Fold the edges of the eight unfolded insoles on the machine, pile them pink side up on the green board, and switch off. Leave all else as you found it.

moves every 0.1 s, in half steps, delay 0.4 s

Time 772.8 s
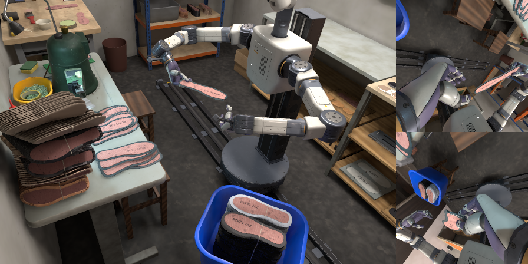C541 R506697561583498444497600492000t515536624i521551625m504551625r488547622l472549609e497681662 L554697508490498600523403501040t515481624i521426625m504426625r487426622l472423609e653673469

B503513586
B504512585
B504511581
B505510579
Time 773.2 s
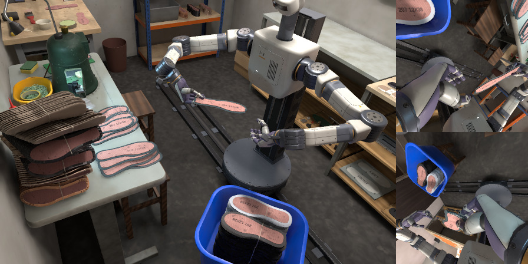C541 R522697531593498464499600491000t515536624i521551625m504551625r488547622l472549609e491681633 L581697491468498595522403506040t515481624i521426625m504426625r487426622l472423609e682673473

B505510577
B505509574
B505508570
B505507566
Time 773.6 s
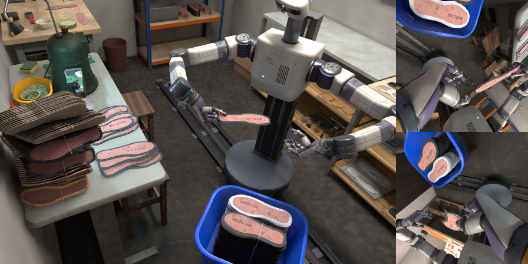C541 R547697503599498489501600491000t515536624i521551625m504551625r488547622l472549609e491681594 L614697478446498584520403511040t515481624i521426625m504426625r487426622l472423609e715673487

B505506562
B505505558
B505504554
B504503549
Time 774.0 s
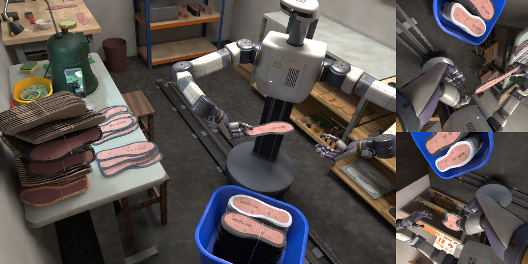C541 R575697482599498513503600492000t515536624i521551625m504551625r488547622l472549609e501681553 L646697474427498568517403516040t515481624i521426625m504426625r487426622l472423609e745673509

B503503543
B503503538
B503502534
B502501527
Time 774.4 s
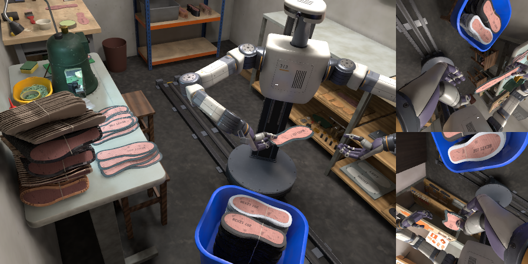C541 R594697472596498528504600492000t515536624i521551625m504551625r488547622l472549609e508681535 L666697476417498556514403518040t515481624i521426625m504426625r487426622l472423609e756673523

B501501523
B501501517
B501500511
hold
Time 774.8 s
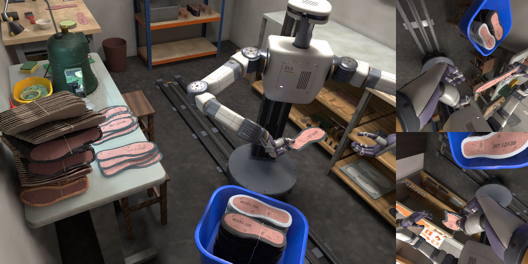C541 R610697468592498539505600493000t515536624i521551625m504551625r488547622l472549609e517681520 L680697479411498546512403519040t515481624i521426625m504426625r487426622l472423609e765673536

hold
hold
hold
hold
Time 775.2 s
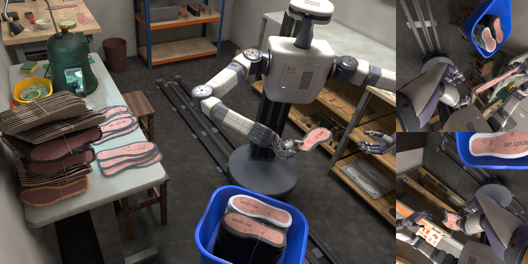C541 R617697466590498544505600493000t515536624i521551625m504551625r488547622l472549609e521681513 L686697481409498542511403520040t515481624i521426625m504426625r487426622l472423609e768673543

hold
hold
R482500496500522500500
R463500491500546500500
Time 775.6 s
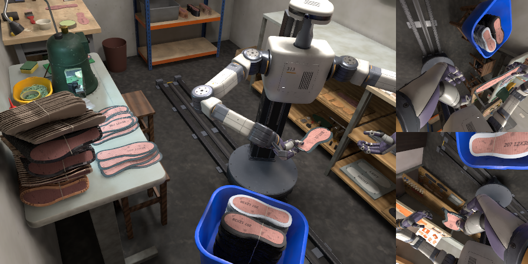C541 R617697466590498544505600493000t515536624i521551625m504551625r488547622l472549609e521681513 L686697481409498542511403520040t515481624i521426625m504426625r487426622l472423609e768673543

R443500487500560500500t503514495
R439500487503560499500
R432502483503560499500
R426502483502560501500
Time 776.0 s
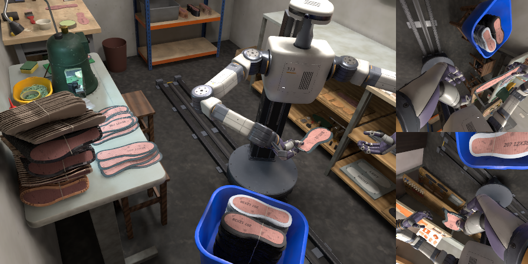C541 R615697465594499535504600492000t515536624i521551625m504551625r488547622l472549609e516681518 L687697481409498542511403520040t515481624i521426625m504426625r487426622l472423609e768673543

R415502483500560500500
R410500486501558498500
R401502487501560498500
R394502488502560501500
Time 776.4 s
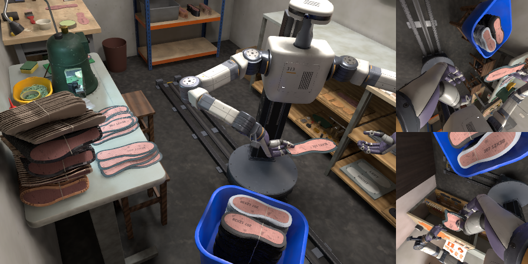C541 R603697460600498494501600492000t516537624i521551625m504551625r488547622l472549609e503678534 L686697481409498542511403520040t515481624i521426625m504426625r487426622l472423609e768673543

R386502492502560501500
R382500497501558498500
R378500504501558498500
R375500507501558498500
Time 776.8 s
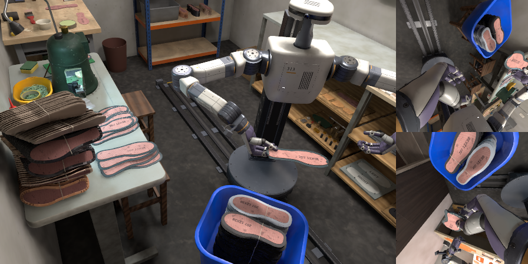C541 R583697456589498455499600492000t516537624i521551625m504551625r488547622l472549609e495674551 L686697481409498542511403520040t515481624i521426625m504426625r487426622l472423609e768673543

R373500513500558500500
R371502519500558500500
R373500525501556498500
R375500531501554498500
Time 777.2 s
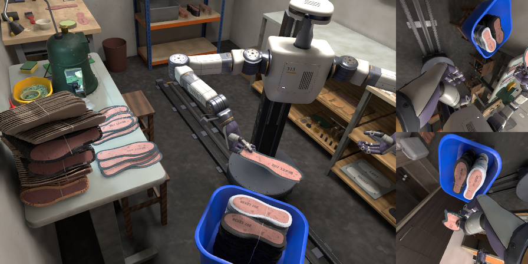C541 R562697454568498426497600494000t516537624i521551625m504551625r488547622l472549609e492671563 L686697481409498542511403520040t515481624i521426625m504426625r487426622l472423609e768673543

R376500535501554498500e504488563 Le498500499
R375502541501554498500
R378500546498554499500
R380500553500554500500
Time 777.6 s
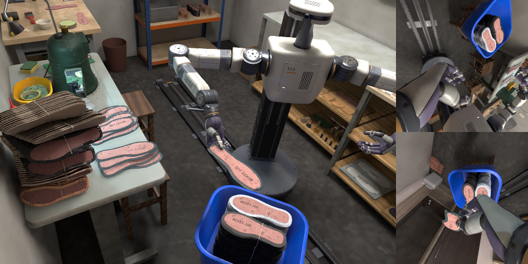C541 R535697457535498406495600496000t516537624i521551625m504551625r488547622l472549609e491666578 L686697481409498542511403520040t515481624i521426625m504426625r487426622l472423609e768673543

R385500557500552500500
R387500562499550497500
R390502567498552499500e511500542
R394500573498552499500
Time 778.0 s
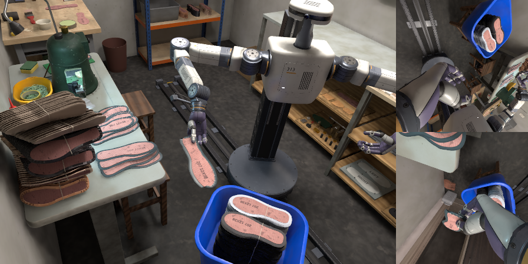C541 R506698466494497400494600498000t516537624i521551625m504551625r488547622l472549609e492663593 L686697481409498542511403520040t515481624i521426625m504426625r487426622l472423609e768673543

R398500579500552500500
R401502584501552498500
R408500587500554500500
R413500592498554499500
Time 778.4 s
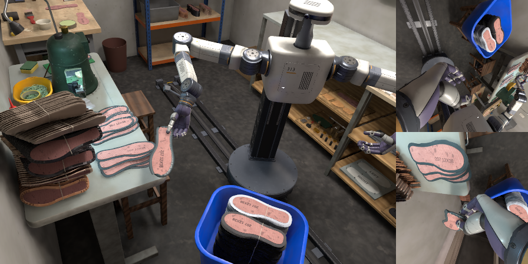C541 R485698477464497407494600499000t516537624i521551625m504551625r488547622l472549609e494662600 L686697481409498542511403520040t515481624i521426625m504426625r487426622l472423609e768672543

R417500598498554499500
R422502602498556499500
R429502607500558500500e510502525
R437502609500558500500t501514495m501496498e509504518
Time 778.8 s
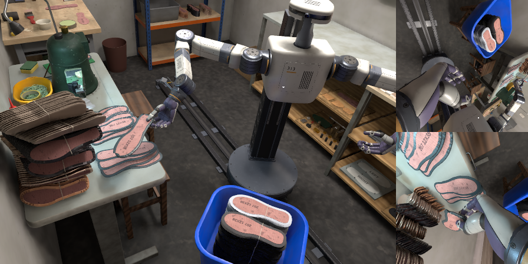C541 R461698497430497429495600501000t516537624i521551625m504551625r488547622l472549609e497661609 L686697481409498542511403520040t515481624i521426625m504426625r487426622l472423609e768672543

R446500612500558500500e510502520
R452498608500556500500e507500515
R444500582500548500500
R432500544497538501500
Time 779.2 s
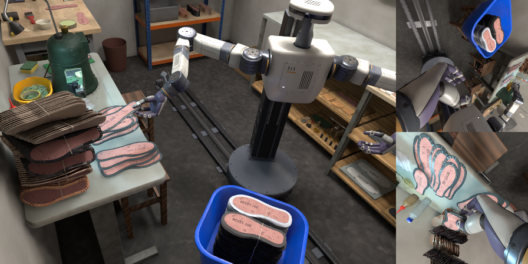C541 R445698519408497460496600502000t516537624i521551625m504551625r488547622l472549609e499661614 L686697481409498542511403520040t515481624i521426625m504426625r487426622l472423609e768673543

R408502496499522502500
R401502463500510500500
R431500461
hold
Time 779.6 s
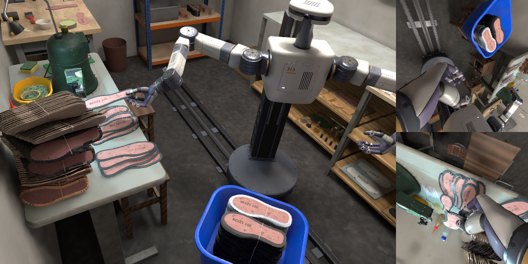C541 R435698538400497492497600503000t515537624i521551625m505551625r488547622l472549609e500661615 L686697481409498542511403520040t515481624i521426625m504426625r487426622l472423609e768673543

R497498497
R502498501
hold
hold
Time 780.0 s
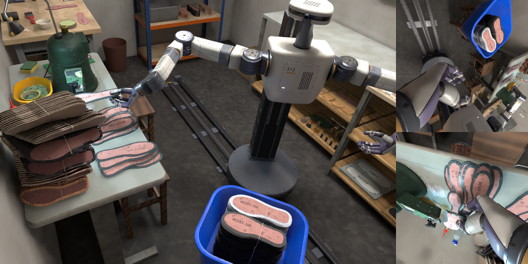C541 R418699535400497503497600503000t515537624i521551625m505551625r488547622l472549609e495662604 L686697481409498542511403520040t515481624i521426625m504426625r487426622l472423609e768673543

hold
hold
hold
hold
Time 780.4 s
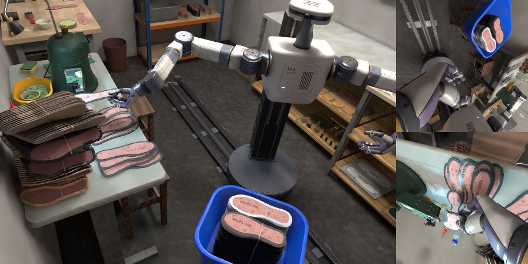C541 R418698535400497502497600503000t515537624i521551625m505551625r488547622l472549609e495662604 L686697481409498542511403520040t515481624i521426625m504426625r487426622l472423609e768673543

hold
hold
R475500498499500502500
R449502493498498506500t503514495
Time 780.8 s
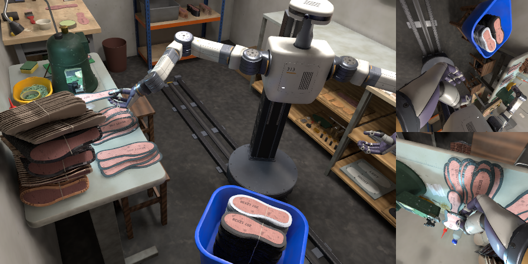C541 R418698535400497502497600503000t515537624i521551625m505551625r488547622l472549609e495662604 L686697481409498542511403520040t515481624i521426625m504426625r487426622l472423609e768673543

R436504490497498508500
R436504490497498508500
R437502493498500506500
R437502493498498506500
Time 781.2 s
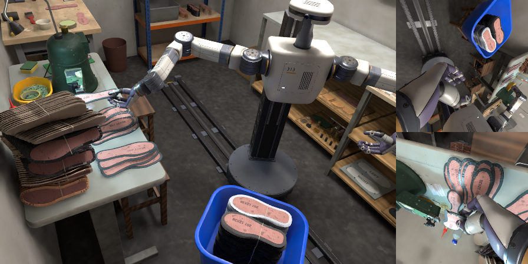C541 R417698535400497502497600503000t515537624i521551625m505551625r488547622l472549609e495662603 L686697481409498542511403520040t515481624i521426625m504426625r487426622l472423609e768673543

R438504491498498506500
R438504491498498506500
R437502487
R438500485497500503500
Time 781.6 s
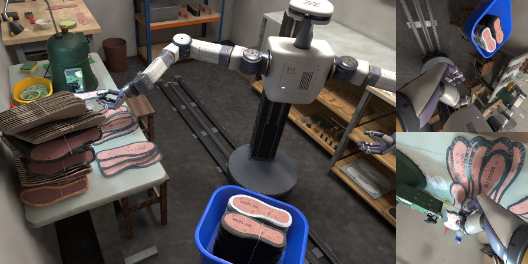C541 R404699533400492502492600501000t516537624i521551625m505551625r488547622l472549609e493663597 L686697481409498542511403520040t515481624i521426625m504426625r487426622l472423609e768673543

R438500483
R440500483
R450500487
R462500489
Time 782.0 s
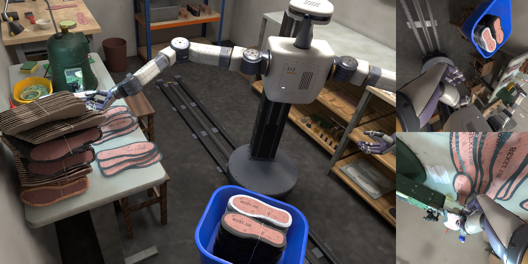C541 R391699531401489501489599500000t516537624i521551625m505551625r488547622l472549609e492665589 L686697481409498542511403520040t515481624i521426625m504426625r487426622l472423609e768673543

R469500491
R473500493
R481500506500496500500
R491502520500492500500
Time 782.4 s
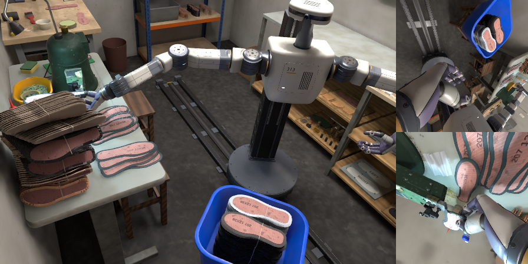C541 R378699528401488501488599499000t516537624i521551625m505551625r488547622l472549609e491669574 L686697481409498542511403520040t515481624i521426625m504426625r487426622l472423609e768673543

R498502525502492501500
R502504513500494500500
R502504507500496500500
R500502511
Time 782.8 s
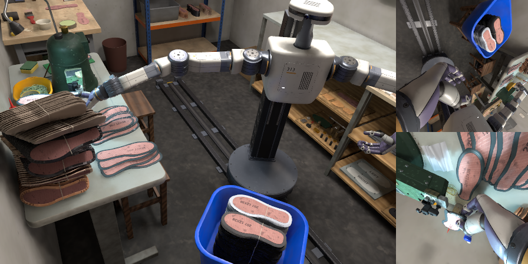C541 R373699528401488500488599499000t516537624i521551625m505551625r488547622l472549609e491669570 L686697481409498542511403520040t515481624i521426625m504426625r487426622l472423609e768673543

R499500515500496500500
R500500519500494500500
R501498522500494500500
R502498526500496500500
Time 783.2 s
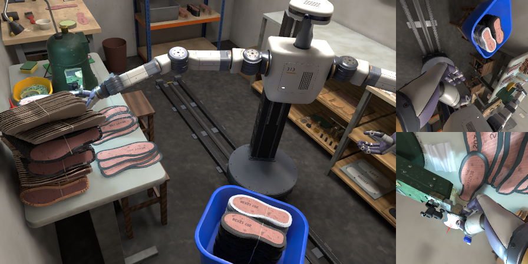C541 R373700530401488495488599498000t515536624i521551625m505552625r488547622l472549609e491669573 L686697481409498542511403520040t515481624i521426625m504426625r487426622l472423609e768673543

R501496528500494500500
R502496530500494500500
R504494531t506514495i499492497m500493497r500498499
R505496527
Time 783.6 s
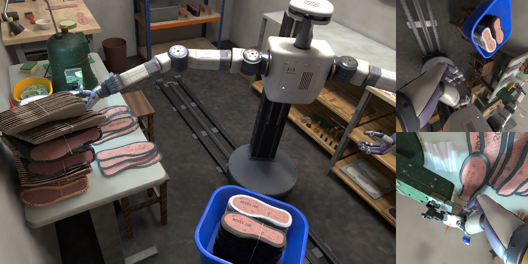C541 R373700530401488491488599498000t514537624i521550625m505552625r488547622l472549609e491668576 L686697481409498542511403520040t515481624i521426625m504426625r487426622l472423609e768673543

R508494526t506514496r501495497
R510494525499506502500
R512492525499510502500
R514494526500514500500t503512496m500494497r501496498
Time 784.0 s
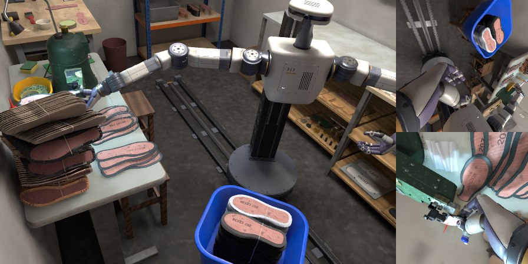C541 R374701532402488485489599497000t513537624i521551625m505554626r487550623l472549609e491667581 L686697481409498542511403520040t515481624i521426625m504426625r487426622l472423609e768673543

R517492525500514500500
R521492526
R524492529499504502500
R523492531e504496544
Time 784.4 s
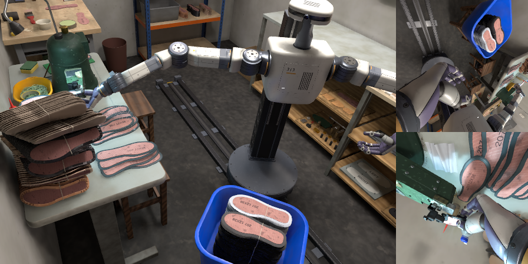C541 R375701532402488487488599497000t514537624i521551626m504554627r486551623l472549609e491666582 L686697481409498542511403520040t515481624i521426625m504426625r487426622l472423609e768673543

R520498509500508500500m500496498r501498499
R510502501500520500500t502515495i499492497m500498499r501499500
R505504493500530500500t501513496m500499500
R505500493500536500500
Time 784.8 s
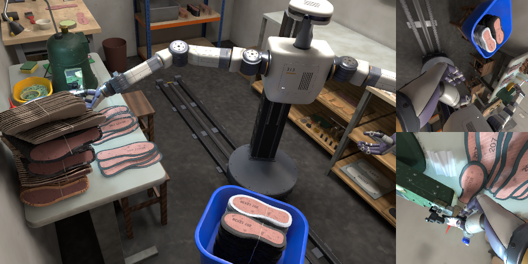C541 R378700535401488492488599498000t514536624i521550625m504553626r486550623l472549609e491665586 L686697481409498542511403520040t515481624i521426625m504426625r487426622l472423609e768673543

R504502495500536500500t502515495
R506502496500534500500m500498499
R510502497500530500500t502514495
R514500496500524500500
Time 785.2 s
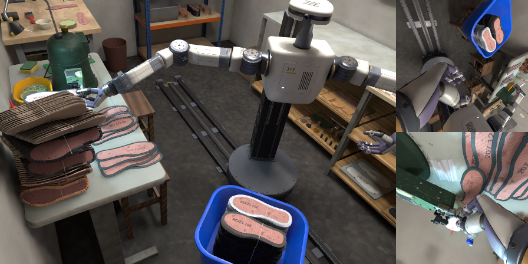C541 R381700537401488506488599500000t515536624i521550625m504551625r487549623l472549609e491667581 L686697481409498542511403520040t515481624i521426625m504426625r487426622l472423609e768673543

R520502498500516500500
R521500501
R516502501t501515495m500499500
hold
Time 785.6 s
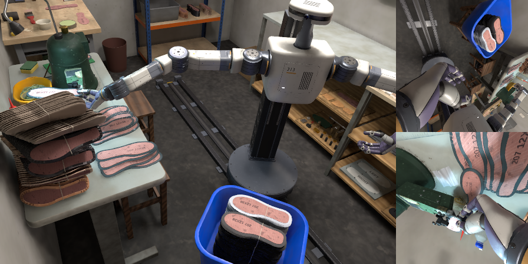C541 R383700537405488528488599502000t515536624i521550625m504551626r487549623l472549609e491669571 L686697481409498542511403520040t515481624i521426625m504426625r487426622l472423609e768673543

hold
hold
hold
hold
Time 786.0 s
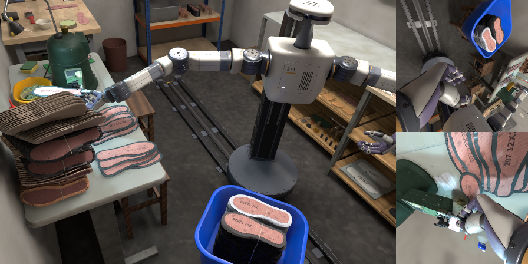C541 R386700537406488532488599503000t515536624i521550625m504551626r487549623l472549609e491669572 L686697481409498542511403520040t515481624i521426625m504426625r487426622l472423609e768673543

hold
R511500506500490500500
R523502514500480500500r500499500
R529500525500474500500
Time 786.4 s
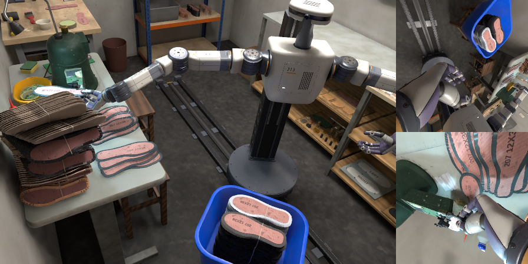C541 R386700537406488532488599503000t514536624i521550625m504552626r487550623l472549609e491669572 L686697481409498542511403520040t515481624i521426625m504426625r487426622l472423609e768673543

R531500526500472500500t502516494
R529502525500474500500t502515495
R528502523500478500500e513490572
R526502522500480500500m500499499r500500499
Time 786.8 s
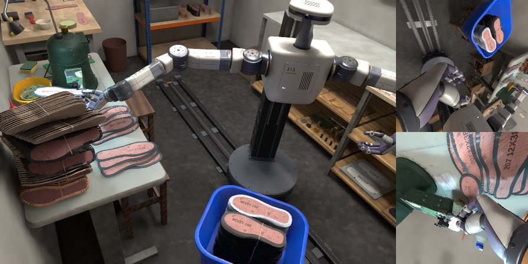C541 R389700538404488524488599502000t514536624i521550625m504552626r487550623l472549609e491666584 L686697481409498542511403520040t515481624i521426625m504426625r487426622l472423609e768673543

R526500524500478500500
R523502525501480498500
R524500523500482500500
R523502519500486500500m500496498r501496498
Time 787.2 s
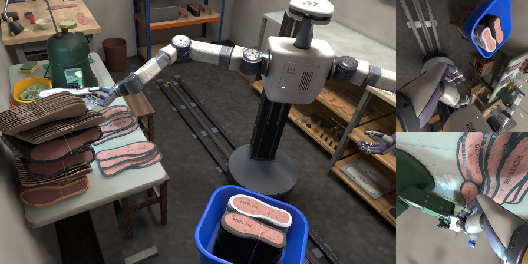C541 R394700542401488509488599500000t514536624i521550625m504552626r487550623l472549609e493664596 L686697481409498542511403520040t515481624i521426625m504426625r487426622l472423609e768673543

R524500517500488500500
R523502512500492500500
R522500510
R522502503500500500500m501498499r501499500
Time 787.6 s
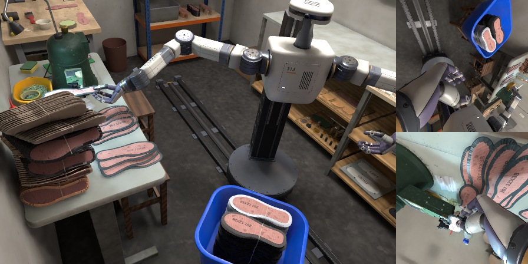C541 R399700546401488496488599498000t514536624i521550625m504552626r486551623l472549609e497662607 L686697481409498542511403520040t515481624i521426625m504426625r487426622l472423609e768672543

R521500501500504500500
R521502495500508500500
R519500494500510500500
R521502488500512500500
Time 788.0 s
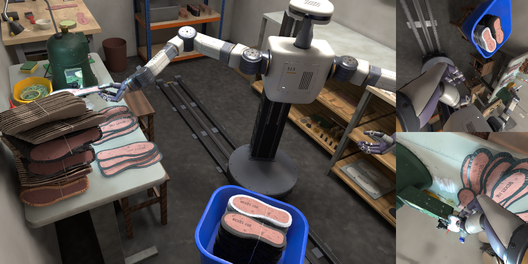C541 R403700548401488490488599498000t514536624i521550625m504551625r487548621l472549609e499660614 L686697481409498542511403520040t515481624i521426625m504426625r487426622l472423609e768672543

R519500488500514500500
R521502482500516500500
R517500481500518500500
R519500481500518500500
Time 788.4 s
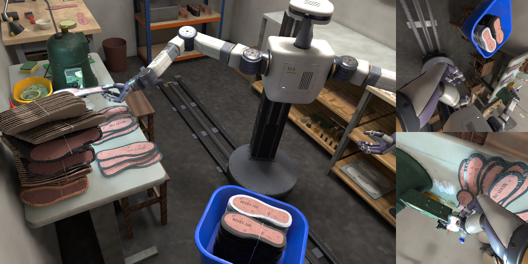C541 R408700548401488494488599498000t515536624i521550625m505551625r488549622l472549609e499660613 L686697481409498542511403520040t515481624i521426625m504426625r487426622l472423609e768672543

R517498483500516500500
R517500483500516500500
R515500480500516500500
R515500480500516500500
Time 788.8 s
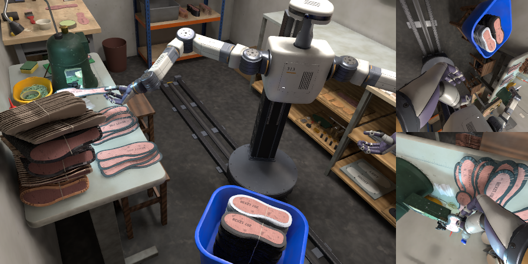C541 R411700545401488506488599500000t515536624i521550625m505551625r488549622l472549609e497661608 L686697481409498542511403520040t515481624i521426625m504426625r487426622l472423609e768672543

R515500482500516500500
R517500483499516502500
R517502483499514502500
R515500486500512500500
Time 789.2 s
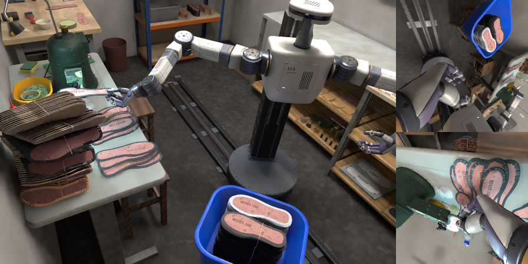C541 R414700542402488516488599501000t515536624i521550625m505551625r488549622l472549609e494662601 L686697481409498542511403520040t515481624i521426625m504426625r487426622l472423609e768672543

R513502488500510500500t500515494r500499499
R513500492500510500500
R513502492500508500500
R515500495500506500500
